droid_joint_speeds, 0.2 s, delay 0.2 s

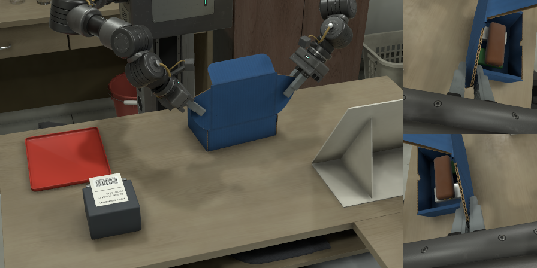R joints 103 28 -106 67 -49 47 -125, 654 -133 144, -3 70 -72, 100 5 0, 3. L joints 109 31 -118 80 -30 41 -106, 641 130 143, 3 -69 -72, -100 -5 0, 14. Torso joints 610. Base. Camera 2052 -632 1045, -79 28 -55, 34 94 0

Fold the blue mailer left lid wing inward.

[0.00, 0.00, 0.00, 0.00, 0.00, 0.00, 0.00, 0.96, 0.00, -0.01, 0.00, 0.00, 0.00, 0.00, 0.00, 0.93, 0.000, 0.000, 0.000, 0.00]
